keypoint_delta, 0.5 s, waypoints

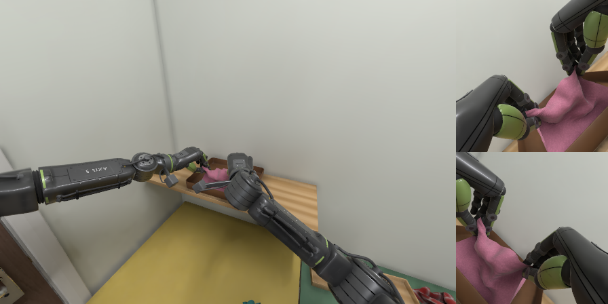R 22 319 505, 3 77 64, -2 -64 77, 0, tips 16 41 125, 22 54 126, 4 50 127, -12 47 122, -28 49 109. L -82 330 549, 43 77 46, -57 63 -53, 0, tips 15 -40 124, 23 -52 126, 3 -48 126, -13 -47 121, -27 -49 109. Base. Head 5 25. Camera 737, 0 43 90, 100 0 0

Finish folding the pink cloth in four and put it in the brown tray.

R536525571489515477489518479t501520492i498488495m501492495l500500500 L532521558487514480488517483t502481493i497513495m501505497r500500500l500500500 B500500500 E500501
